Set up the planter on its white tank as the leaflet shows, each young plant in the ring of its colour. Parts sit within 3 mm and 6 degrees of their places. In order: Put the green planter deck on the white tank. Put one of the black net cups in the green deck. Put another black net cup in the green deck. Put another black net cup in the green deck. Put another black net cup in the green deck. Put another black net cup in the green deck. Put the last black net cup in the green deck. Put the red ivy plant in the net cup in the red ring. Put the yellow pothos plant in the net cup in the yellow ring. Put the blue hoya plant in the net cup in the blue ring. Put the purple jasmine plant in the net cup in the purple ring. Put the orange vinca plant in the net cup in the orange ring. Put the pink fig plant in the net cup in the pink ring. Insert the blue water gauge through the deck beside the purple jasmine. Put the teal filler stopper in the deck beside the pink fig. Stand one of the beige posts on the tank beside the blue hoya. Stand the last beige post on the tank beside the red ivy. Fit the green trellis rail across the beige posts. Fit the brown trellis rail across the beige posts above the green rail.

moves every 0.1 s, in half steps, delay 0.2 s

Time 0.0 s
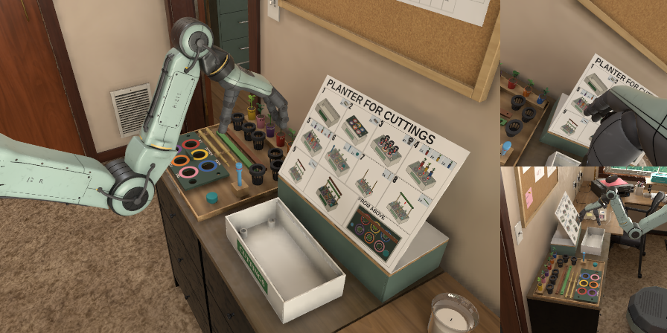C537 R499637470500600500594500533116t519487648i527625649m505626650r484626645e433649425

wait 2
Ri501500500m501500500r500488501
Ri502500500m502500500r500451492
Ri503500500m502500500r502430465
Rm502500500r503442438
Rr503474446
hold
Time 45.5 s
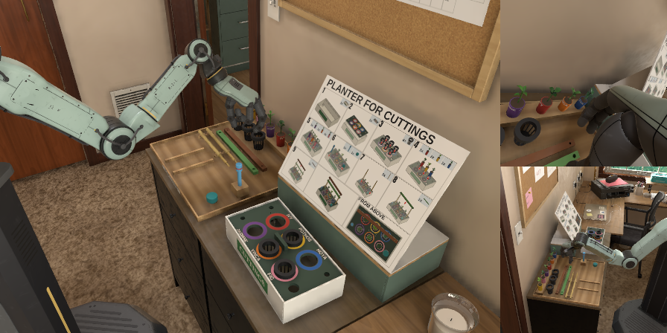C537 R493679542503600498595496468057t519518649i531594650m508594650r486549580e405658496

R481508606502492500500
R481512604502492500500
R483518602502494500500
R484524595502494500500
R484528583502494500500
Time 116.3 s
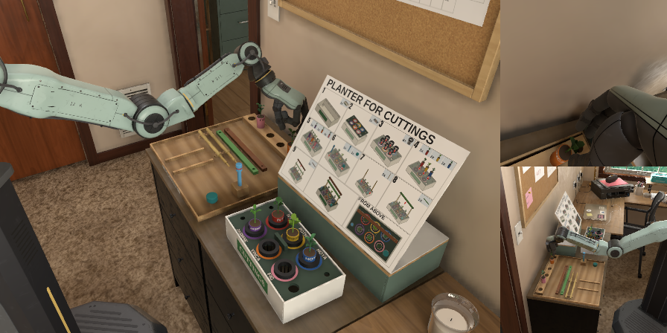C537 R530682537505600498592495462038t519528649i531585650m509584650r487548580e429647498

R502560500
R502552500
R500534500t500502500i500497500m500497500
R500518500t500506500i500494500m500494500
R498506500i500494500m500494500
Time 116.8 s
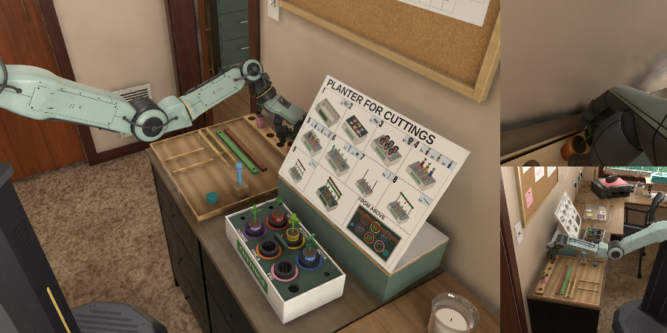C537 R531696537505600498592495462036t519529649i531584650m508584650r487548580e428650497

Rt500505500i500494500m500494500
Rt500505500i500495500m500495500
R500500500t500501499i499498499m500498499
Rt500505498i499498499m500498498r500501499
R500498500t501510498i499497499m499496498r500500496
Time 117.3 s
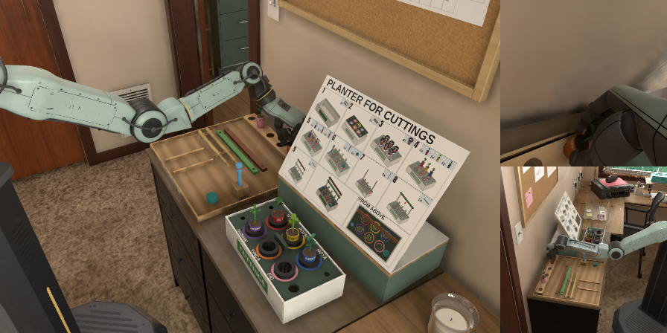C537 R531697537505600498592495462025t520533649i531576650m509577651r487548580e428650497

R500488500t501510498
R500476500i500495499r500500496
R500468500t500508498m500495499r500500497
R497464496500502500500r500500497
R492460485500506500500t500506499i499496499m500496499r500501497
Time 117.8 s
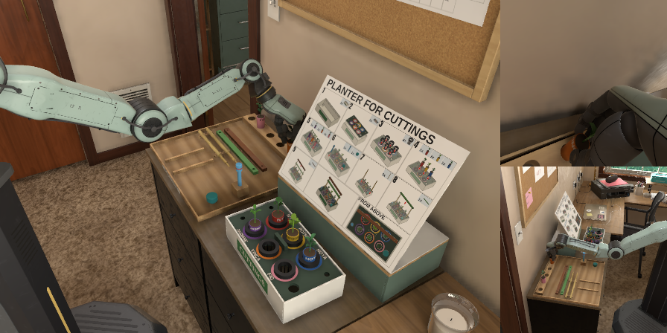C537 R531692537505600498592495462023t520535649i531576650m508577650r487548574e428649497

R481458470500508498500r500501497
R469458452498510498500t500507498m500496498r500501497
R460460437498510498500t500509498r500501497
R454460424498510498500t500510497i499496499m500495498
R451462414498510498500r500501498
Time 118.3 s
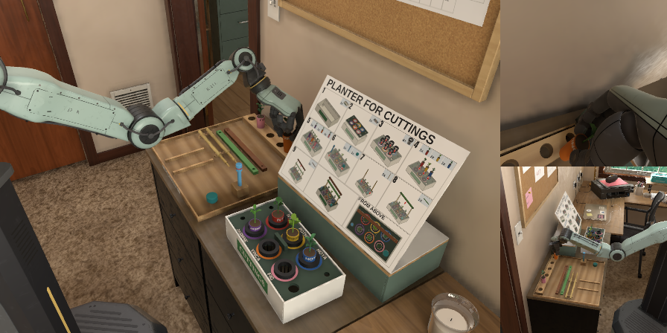C537 R525681527507600497589492456023t520535649i531576650m508577650r487550569e425656493

R454462410498512498500r500502499
R460464405498512500500i499495499
R467466402498512500500
R473468399498512500500
R480470396496512503500
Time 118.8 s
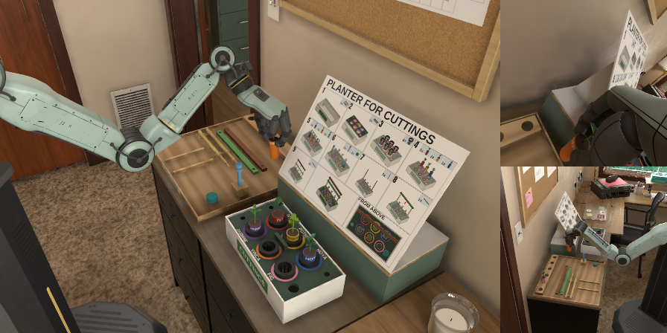C537 R513671502510599496584490447023t519535648i531576650m508577650r487552568e419667483

R488474395496512503500
R492476392498512500500
R496476391498512498500
R496476393498512498500
R495474396498512500500
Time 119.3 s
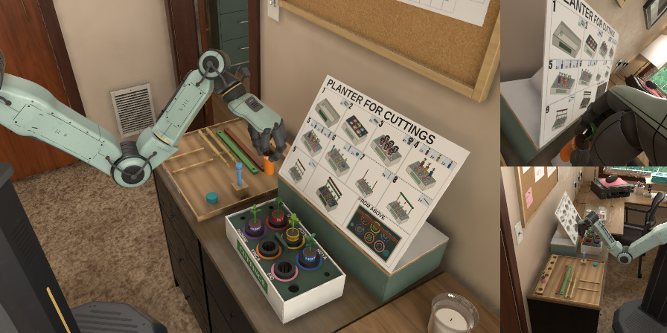C537 R510663473510599494578489438023t519535648i531576650m508577650r487552568e420670471

R494478394498514500500
R496488393498514500500
R498508395498514502500
R501530401501514504500
R501548411505516503500
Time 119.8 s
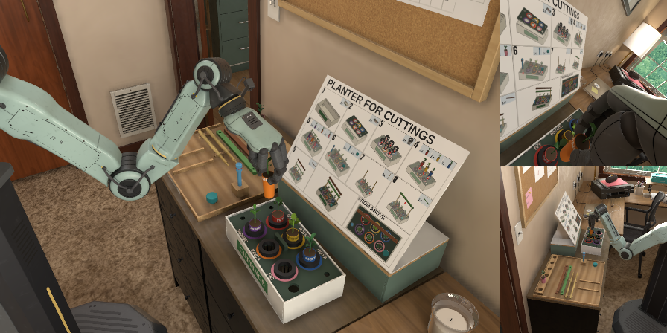C537 R509660444508599492569489429023t519535648i531576650m508577650r487552568e423670459

R498558421505514503500
R495552442503510504500
R497536464503508504500
R498520484t500509498
R499508494t500506499i500497499m500497499
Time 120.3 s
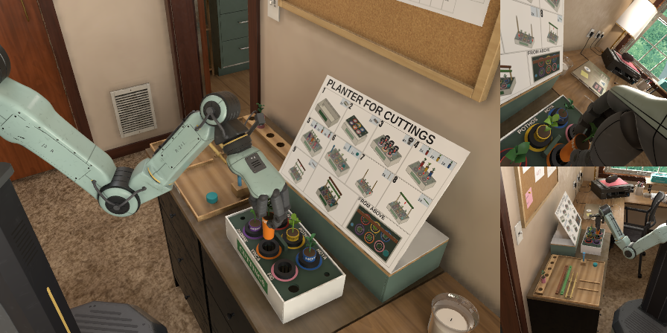C537 R509673425503600496561495421023t519535648i531576650m508577650r487552568e420673449

hold
hold
hold
hold
R500508500
R502522500502500498500
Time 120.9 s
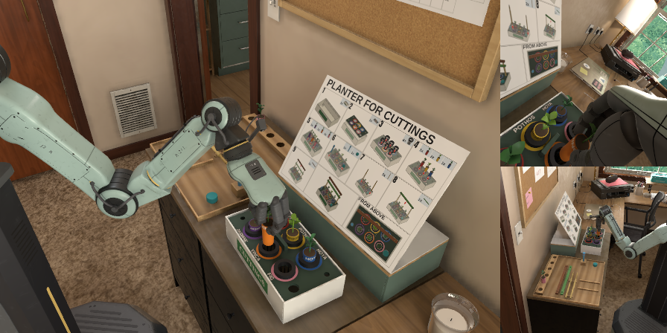C537 R509674424503600496561495421023t519534649i531576650m508577650r487552568e419673449

R502546500
R500564500
R498558500
R498540500t500505499i499498499m500498499
R500522500t500502500i500499500m500499500
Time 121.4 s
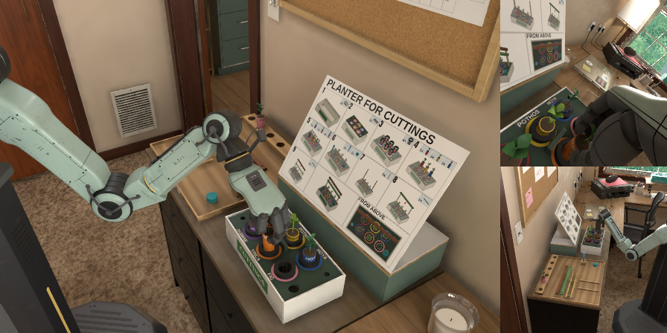C537 R509685424504600496561495421023t519534649i531576650m508577650r487552568e413677449

R500510500t500499500i500501500m500501500
hold
Rt500499500i500501500m500501500
Rt500499500i500501500m500501500
Rt500497500i500503500m500503500
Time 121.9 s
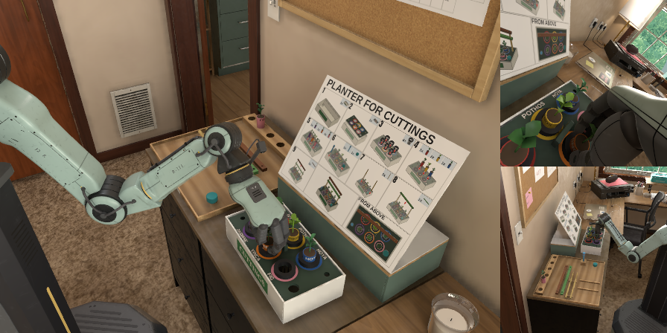C537 R509689424504600496561495421026t519533649i531577650m508578650r487552568e411678449

Rt500495500i500507500m500506500r500498503
Rr500497507
Rt500498500r500497508
Rr500499507
R500492500r500500505
